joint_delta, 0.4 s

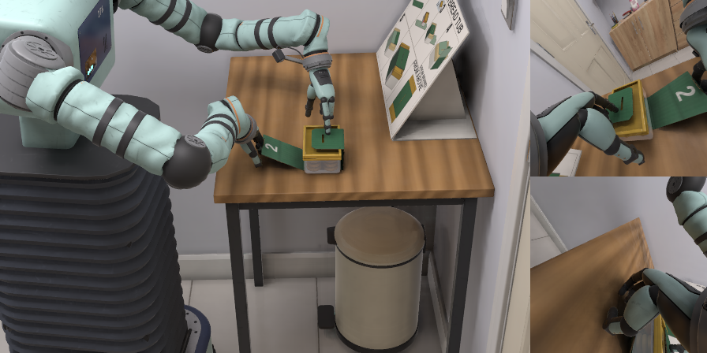R joints 68 25 -87 99 49 -47 17, 396 97 803, 37 2 -93, -7 100 0, 14, tips 14 21 91, 14 58 92, 5 37 63. L joints 37 33 -18 90 93 -93 5, 515 164 867, -13 -9 -99, -59 81 0, 51, tips 13 4 105, 13 -83 105, 5 -37 63. Torso joints 260. Base. Camera 689 -1441 1868, -15 80 -58, 99 15 -5

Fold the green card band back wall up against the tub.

R555513497494571525460499t500500500i499500499m500499500 L500500500500500500500499t501500499i499500500m501500500 B500500500
